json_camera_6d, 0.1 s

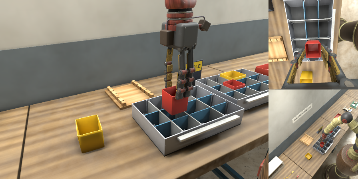R 122 -8 521, 5 90 43, 42 37 -83, 57. Camera 369, -5 -90 -43
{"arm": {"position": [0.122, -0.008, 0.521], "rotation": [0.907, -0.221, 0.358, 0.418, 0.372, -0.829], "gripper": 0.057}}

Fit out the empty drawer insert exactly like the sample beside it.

{"arm": {"position": [0.121, -0.007, 0.521], "rotation": [0.909, -0.216, 0.357, 0.414, 0.374, -0.830], "gripper": 0.051}}
